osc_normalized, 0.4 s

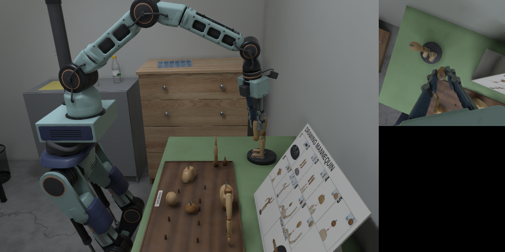R 682 -27 194, 14 11 -98, 59 -80 -1, 25. Base. Camera 531 -1087 630, -8 92 -38, 100 7 -4

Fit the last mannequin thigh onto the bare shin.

[0.176, 0.344, 0.019, 0.000, 0.000, 0.283, 1.00, 0.000, 0.000, 0.000]
